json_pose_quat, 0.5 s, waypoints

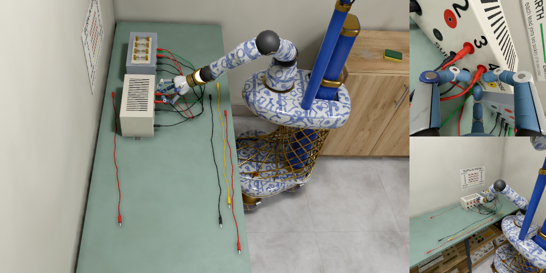R 623 174 95, 85 8 -51, 33 -84 43, 25, tips 0 -23 133, 16 9 133, -17 10 133. Base. Camera 437 1528 1397, -2 -65 -76, -100 -6 7
{"arm": {"position": [0.623, 0.174, 0.095], "rotation": [0.107, 0.829, 0.264, 0.481], "gripper": 0.025, "thumb": [0.000, -0.023, 0.133], "index": [0.016, 0.009, 0.133], "middle": [-0.017, 0.010, 0.133]}, "base": [0.000, 0.000, 0.000]}

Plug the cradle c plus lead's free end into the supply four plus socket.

{"arm": {"position": [0.617, 0.174, 0.099], "rotation": [0.104, 0.834, 0.265, 0.472], "gripper": 0.023, "thumb": [0.000, -0.020, 0.133], "index": [0.016, 0.010, 0.133], "middle": [-0.016, 0.010, 0.133]}, "base": [0.000, 0.000, 0.001]}
